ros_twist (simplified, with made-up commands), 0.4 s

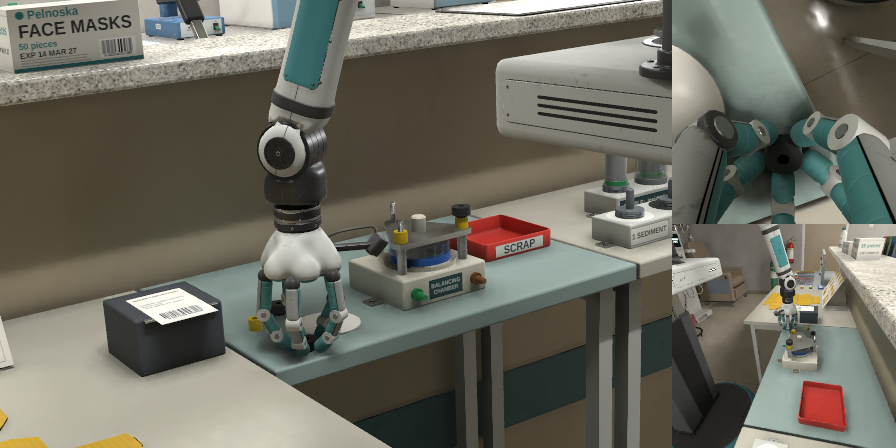R 469 272 17, 0 0 -100, -13 99 0, 26, tips 0 -21 147, 20 -6 147, 12 17 147, -13 17 146, -21 -7 147. Base. Camera -678 972 532, 81 -53 -26, -56 -82 -6

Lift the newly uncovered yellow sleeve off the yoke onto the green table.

twist: {linear: {x: 0.000, y: 0.000, z: 0.023}, angular: {x: 0.00, y: 0.00, z: 0.00}}
gripper: {position: 0.036}
thumb: {thumb_x: 0.000, thumb_y: -0.008, thumb_z: -0.003}
index: {index_x: 0.005, index_y: -0.005, index_z: -0.001}
middle: {middle_x: 0.005, middle_y: 0.006, middle_z: -0.002}
ring: {ring_x: -0.004, ring_y: 0.007, ring_z: 0.000}
little: {little_x: -0.006, little_y: 0.001, little_z: -0.001}
cmd_vel: {linear: {x: 0.000, y: 0.000}, angular: {z: 0.000}}
